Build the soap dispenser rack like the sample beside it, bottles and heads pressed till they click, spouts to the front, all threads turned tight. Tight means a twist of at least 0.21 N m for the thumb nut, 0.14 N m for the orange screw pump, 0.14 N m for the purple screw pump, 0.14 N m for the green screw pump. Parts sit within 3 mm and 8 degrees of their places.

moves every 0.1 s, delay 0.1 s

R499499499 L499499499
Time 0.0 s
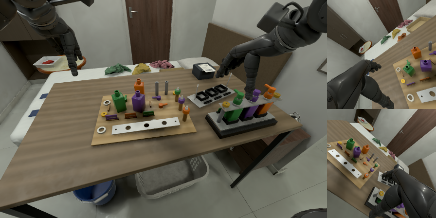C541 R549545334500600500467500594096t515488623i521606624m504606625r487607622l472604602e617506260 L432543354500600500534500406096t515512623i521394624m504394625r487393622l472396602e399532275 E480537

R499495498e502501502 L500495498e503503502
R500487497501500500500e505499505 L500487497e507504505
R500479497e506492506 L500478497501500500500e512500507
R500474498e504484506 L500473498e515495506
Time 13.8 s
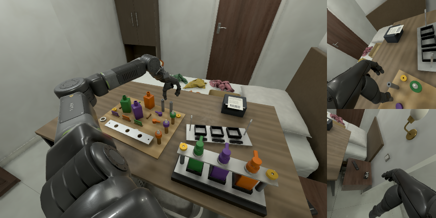C538 R619547212500600500582500558096t515488623i521606624m504606625r487607622l472604602e572511125 L507598407500600500416500446055t515488624i524421626m506418625r490460567l478461560e426555346 E554537

Lt500491500i500506500m500505500
Lt500498500i500504500m500505500
Lt500497500m500504500
Lm500502500r500500499
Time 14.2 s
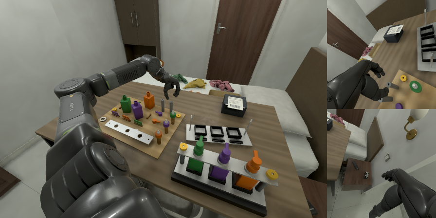C538 R619547212500600500582500558096t515488623i521606624m504606625r487607622l472604602e572511125 L507598407500600501416500446035t515478624i524429626m506427625r490460567l478461560e426555346 E554537

Lt500493499i500504499m500503499r500499498l501500498
Lt500499500i500501500m500501500r500499500l501500500
Lt500499500
L501501500t500501500r500500501l500500501
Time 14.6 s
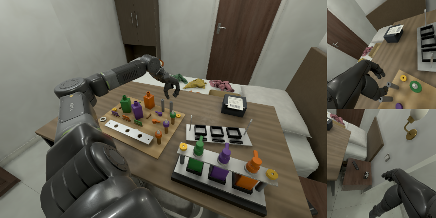C538 R619547212500600500582500558096t515488623i521606624m504606625r487607622l472604602e572511125 L507598407500600501416500446028t515474624i524432625m506431625r490459566l479461559e426555346 E554537

L501505500i500499500
L501515500
L501523500
L500527500
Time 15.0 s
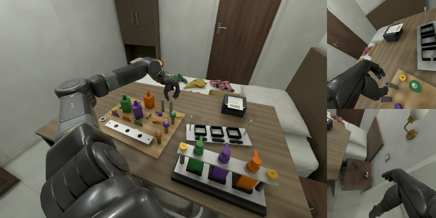C538 R619547212500600500582500558096t515488623i521606624m504606625r487607622l472604602e572511125 L507602407500600501416500446029t515475624i524431625m506431625r490460566l479461560e426555346 E554537

L500524500t500498500i500503500m500503500
L501516500t500499500i500501500m500501500
L501508500t500494499i500503499m500503499r500500498l500500499
Lt500497500i500503500m500503500r499500500l500499500
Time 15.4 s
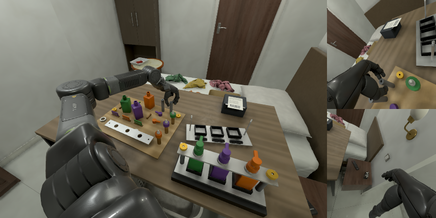C538 R619547212500600500582500558096t515488623i521606624m504606625r487607622l472604602e572511125 L507610407500600501416500446026t515474624i524433625m506433625r490460566l479461560e426557346 E554537

L501500499i500502500m500502500l500500499
Lt500501501r500500501l500500501
Lt500497500i500505500m500505500
Lt500496500
Lt500496500i500505500m500505500
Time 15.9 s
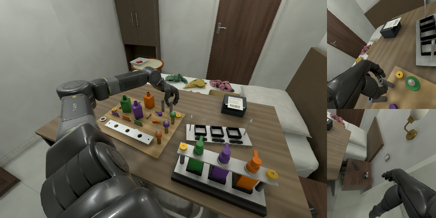C538 R619547212500600500582500558096t515488623i521606624m504606625r487607622l472604602e572511125 L507611407500600501416500446020t515471624i524436625m506436625r490460566l478461560e426557346 E554537

Lt500496500i500505500m500505500
Lt500501500i500505500m500505500
Li500506500m500499500
Lt500495499i499501499m500501499r500500499l500500499
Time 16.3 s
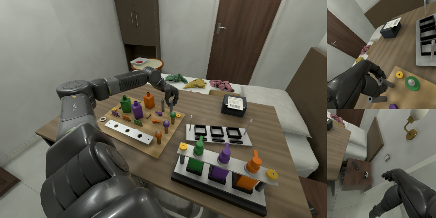C538 R619547212500600500582500558096t515488623i521606624m504606625r487607622l472604602e572511125 L507611407500600501416500446012t515468625i524442626m506442626r490460566l479461560e426557346 E554537

Lt501488497i499501499m500502498r500500497l500500498
Lm500504498l501500497
Lt501493498r500500497
Lt501493498i499504498r500500497l501499497
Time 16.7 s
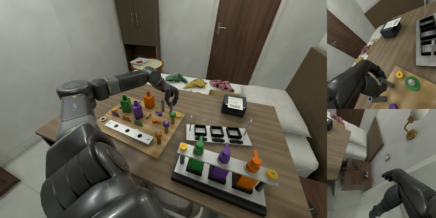C538 R619547212500600500582500558096t515488623i521606624m504606625r487607622l472604602e572511125 L507611407500600501416500446010t515466624i524442626m506441625r490460564l479461558e426557346 E554537

Lr500500497
Lr500500497l500500498
Lr500500497l500500498
hold
